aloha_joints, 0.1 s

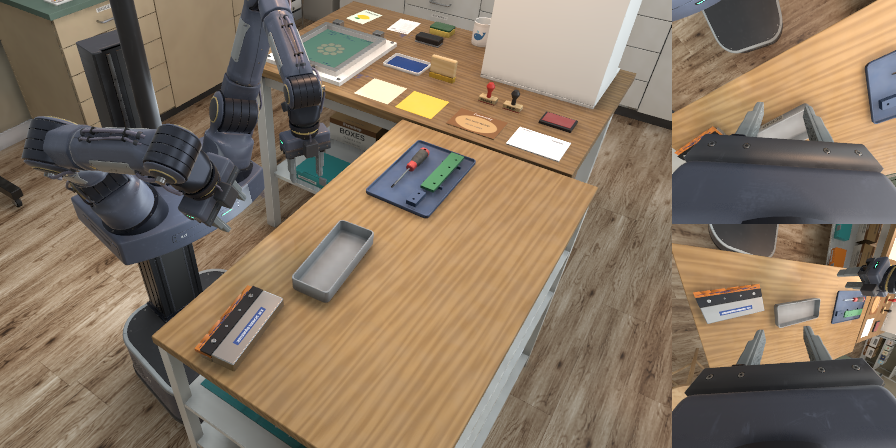R joints 9 40 41 46 -13 107 5, 529 -144 328, -16 47 -87, -27 82 50, 55. L joints -20 12 -3 109 -21 68 5, 384 172 173, -1 1 -100, 35 94 1, 57. Torso joints 508. Camera 1221 -571 996, -53 53 -66, 71 71 1
[-0.341, 0.201, -0.054, 1.894, -0.360, 1.182, 0.089, 0.52, 0.161, 0.691, 0.709, 0.800, -0.234, 1.859, 0.095, 0.50, 0.508]

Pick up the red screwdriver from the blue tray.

[-0.191, 0.169, -0.111, 1.893, -0.391, 1.146, -0.278, 0.48, 0.161, 0.691, 0.709, 0.799, -0.235, 1.860, 0.095, 0.50, 0.508]
